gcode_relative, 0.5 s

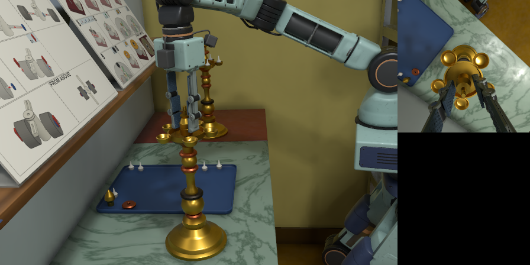R 464 373 325, 1 0 -100, -93 37 0, 39. Base. Camera 111 1185 630, 34 -87 -36, -94 -34 -7

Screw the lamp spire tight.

G91 G1 X0.0 Y0.0 Z0.0 A0.0 B0.0 C0.2 S0.0
